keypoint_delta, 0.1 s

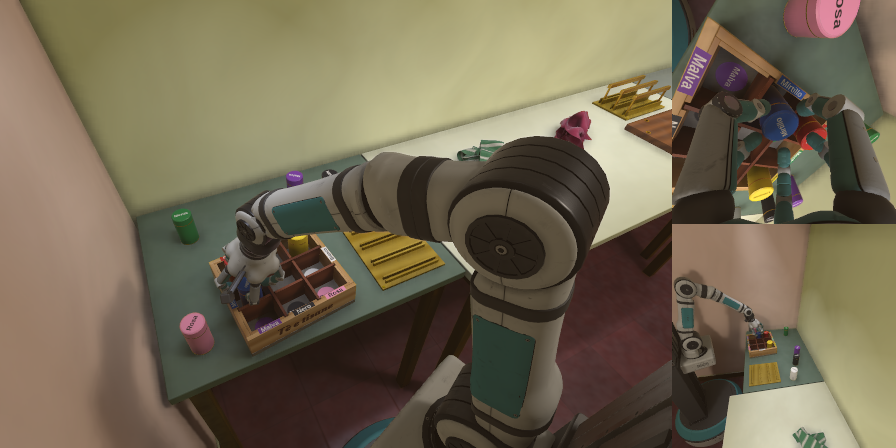R -181 665 493, -28 94 22, -24 -29 93, 61, tips 0 -39 146, 36 -12 146, 22 31 146, -22 31 147, -36 -12 146. Base. Camera 786, 1 71 70, 100 -1 0

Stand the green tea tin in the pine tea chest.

R485469515499499505503502497t500500500i501500500m500499500r500500500l500500500 B500500500
